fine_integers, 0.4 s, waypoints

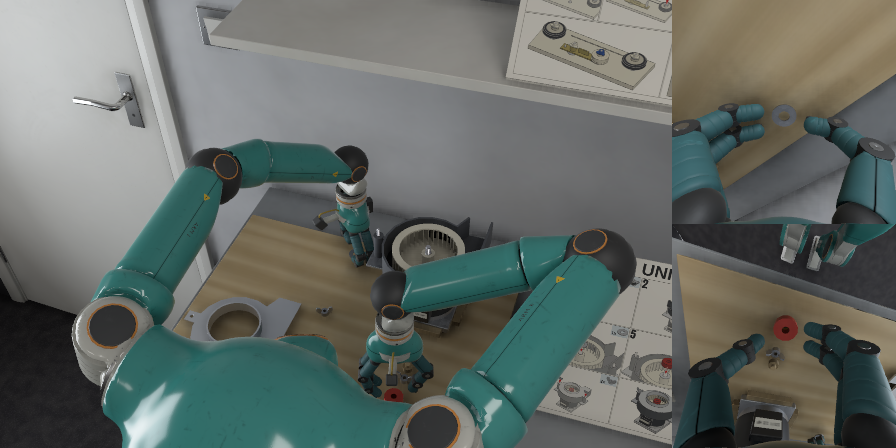R 281 -80 70, -1 1 -100, -33 94 1, 43, tips 0 -31 145, 12 30 147, -12 30 147. L 591 119 24, 0 0 -100, 71 71 0, 39, tips 0 29 129, 12 -27 131, -12 -28 131. Base. Camera -441 -353 1207, 64 32 -70, 39 -92 -6
28134,-8021,6960,5224,-30935,-118,4329,0,-3060,14528,1151,2971,14653,-1152,2986,14681,59062,11856,2425,12041,29016,-2,3898,0,2869,12947,1151,-2724,13062,-1152,-2754,13059,0,0,0

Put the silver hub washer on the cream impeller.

28156,-8010,6927,5224,-30933,-118,4340,0,-3053,14521,1152,2941,14630,-1152,2943,14632,59095,11871,972,12038,29011,4,3992,0,2885,12927,1151,-2754,13073,-1152,-2784,13069,-6,-8,1
